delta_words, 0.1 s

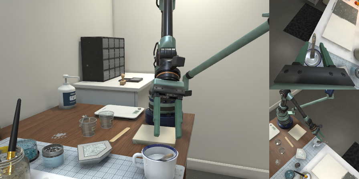R 78 205 482, -8 73 -68, -99 -13 -2, 40. Camera 350, 0 21 98, 100 0 0

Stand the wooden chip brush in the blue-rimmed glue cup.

R right 2 up 29 away 15 tipaway 0
